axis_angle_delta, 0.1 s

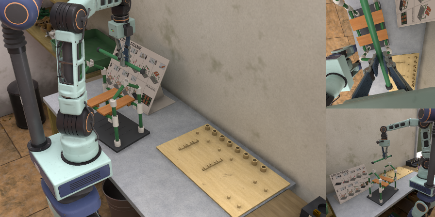R 366 228 1239, 1 -1 -100, 99 16 1, 15. Base. Camera -367 -1116 2012, 47 68 -56, 82 -57 -1

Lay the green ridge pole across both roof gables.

position: -3.1 3.5 1.0; rotation: 0.45 0.45 0.77 0.7; gripper: 0.0
base: 0.0 0.0 0.0
